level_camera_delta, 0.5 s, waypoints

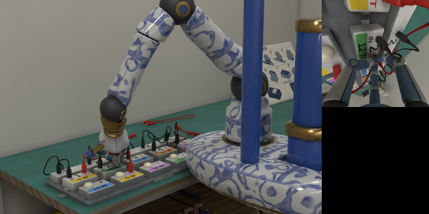R -155 540 1508, -7 79 60, -23 -60 76, 1, tips 0 -2 142, 12 5 145, -10 2 145. Base. Camera 599, 0 24 97, 100 2 0

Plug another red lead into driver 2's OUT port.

R501471487500499498526t500482505i507507502m492510502
